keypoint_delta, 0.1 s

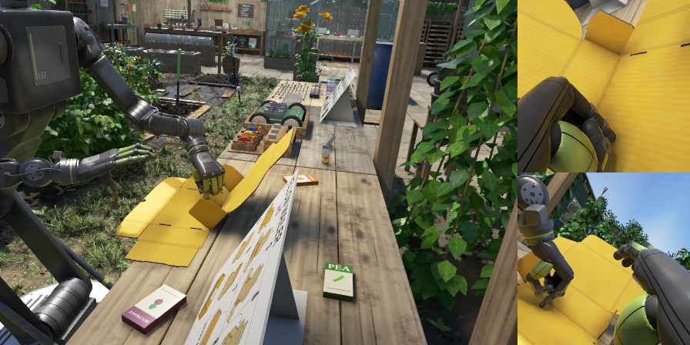R -287 402 924, 73 63 27, 61 -78 16, 96, tips 15 -34 109, 21 126 110, 4 126 112, -12 127 108, -29 120 89. L -123 499 1020, 10 98 -16, -54 19 82, 0, tips 21 -44 80, 18 -45 123, 7 -44 74, -10 -40 66, -23 -39 60. Base. Camera 514, 2 37 93, 100 -5 0

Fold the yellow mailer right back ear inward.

R470538501530482512504464508t500504504i500496504m500496504r500495504l501499502 L496515501494502510499502502t500500499i500502500m500500500r500500500l501501501
